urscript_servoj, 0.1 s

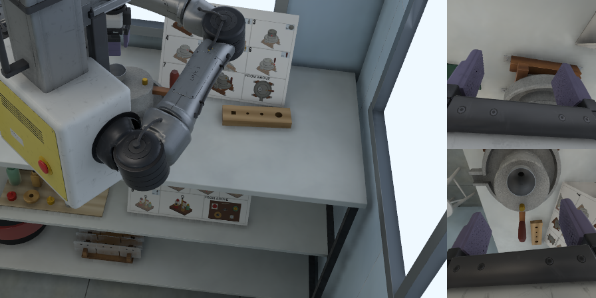R joints 103 -13 -85 97 103 -90 150, 305 196 1138, 0 1 -100, 65 76 1, 94. L joints 103 72 -118 120 86 -74 -92, 416 369 973, 0 0 -100, 64 -77 0, 94. Torso joints 361. Base. Camera -483 -873 2197, 51 42 -75, 70 -71 8
servoj([1.8020, -0.2233, -1.4901, 1.6916, 1.7929, -1.5675, 2.6256]) # right
rq_move(1) # right
servoj([1.7905, 1.2497, -2.0550, 2.0932, 1.4934, -1.2986, -1.6077]) # left
rq_move(0) # left
set_torso([0.361])
set_base([0.000, 0.000, 0.0000])

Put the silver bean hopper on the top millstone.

halt
